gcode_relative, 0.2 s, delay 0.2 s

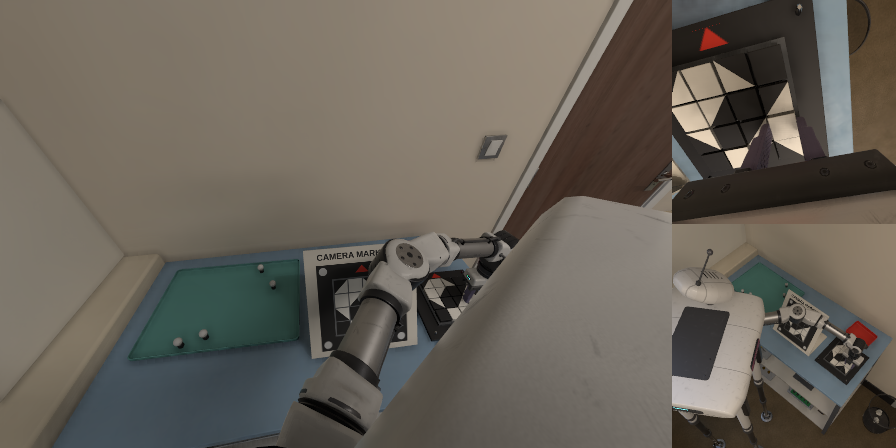R 280 -673 42, 0 0 -100, -55 -83 0, 35. Base. Head -40 37. Camera 236 -56 663, 61 -52 -60, -65 -76 0

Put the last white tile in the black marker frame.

G91 G1 X-0.3 Y0.3 Z0.9 A0.0 B0.0 C0.0 S46.9
